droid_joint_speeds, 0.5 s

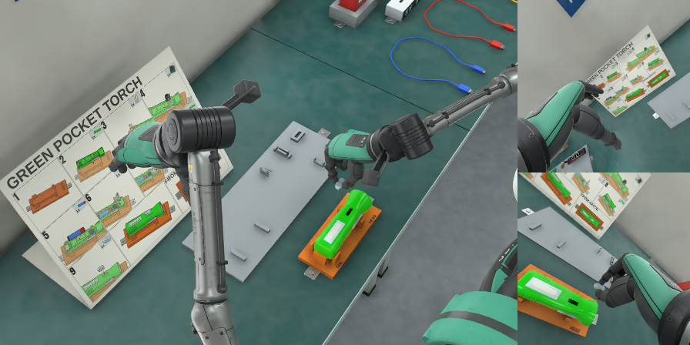R joints 77 51 -90 122 34 -70 75, 472 -101 91, 5 1 -100, 99 12 5, 3, tips 15 31 124, 16 54 126, 6 44 66, -10 42 59, -21 41 53. L joints 76 44 -32 100 54 -105 30, 548 257 374, 0 0 -100, -100 0 0, 96, tips 15 12 123, 21 -106 124, 4 -106 125, -12 -107 122, -28 -104 102. Torso joints 271. Camera 47 624 1157, 41 -47 -79, -75 -66 1

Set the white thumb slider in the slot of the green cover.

[-0.06, -0.05, -0.03, 0.23, -0.12, -0.22, 0.19, 0.99, 0.000, 0.000, 0.000, 0.000, 0.000, 0.000, 0.000, 0.000, 0.000, 0.000, 0.000, 0.000, 0.000, 0.000, 0.000, 0.00, 0.00, 0.00, 0.00, 0.00, 0.00, 0.00, 0.00, 0.000, 0.000, 0.000, 0.000, 0.000, 0.000, 0.000, 0.000, 0.000, 0.000, 0.000, 0.000, 0.000, 0.000, 0.000, -0.001]
